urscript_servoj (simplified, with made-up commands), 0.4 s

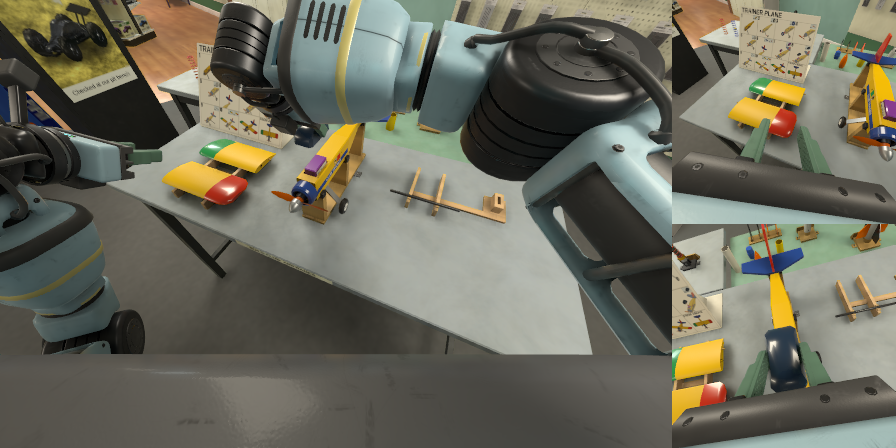R joints 128 -8 -96 63 -114 92 95, 624 53 269, 58 -26 -77, -41 -91 0, 43. L joints 56 23 12 133 -150 108 -6, 521 348 281, 83 -6 -56, -18 -97 -17, 39. Torso joints 423. Base. Head 0 53. Camera 180 0 522, 60 0 -80, 0 -100 0
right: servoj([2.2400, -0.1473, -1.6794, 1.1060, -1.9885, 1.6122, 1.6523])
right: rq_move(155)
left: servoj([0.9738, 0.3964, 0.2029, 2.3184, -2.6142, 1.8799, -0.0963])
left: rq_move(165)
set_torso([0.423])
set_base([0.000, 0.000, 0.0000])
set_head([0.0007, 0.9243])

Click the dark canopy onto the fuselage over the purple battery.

right: servoj([2.1862, -0.1434, -1.7139, 1.1278, -2.0240, 1.5796, 1.6944])
right: rq_move(178)
set_base([0.000, 0.000, 0.0003])
